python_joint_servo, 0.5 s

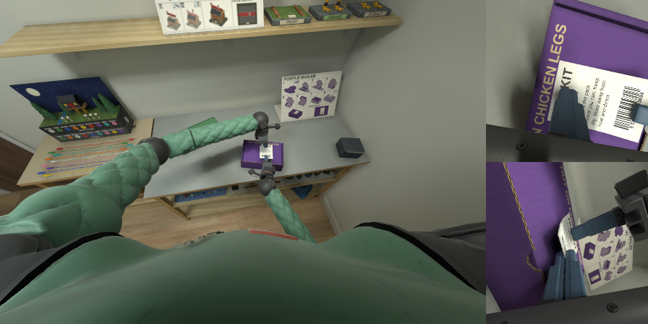R joints -14 14 -25 111 -57 -37 -22, 623 -154 96, 96 -11 -25, 25 -3 97, 0. L joints 51 14 -80 83 60 -72 -31, 713 -162 95, -3 -25 -97, -99 12 0, 0. Torso joints 945. Base. Camera 129 -4 888, 51 -2 -86, -3 -100 0
right.servo_j([-0.251, 0.244, -0.429, 1.930, -1.003, -0.651, -0.393])
right.gripper.move(0.000)
left.servo_j([0.897, 0.242, -1.392, 1.444, 1.050, -1.257, -0.550])
left.gripper.move(0.000)
torso.move(0.945)
base.move(0.000, 0.000, 0.000)

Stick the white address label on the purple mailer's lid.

right.servo_j([-0.251, 0.243, -0.429, 1.929, -1.003, -0.652, -0.393])
left.servo_j([0.892, 0.240, -1.394, 1.433, 1.048, -1.249, -0.556])
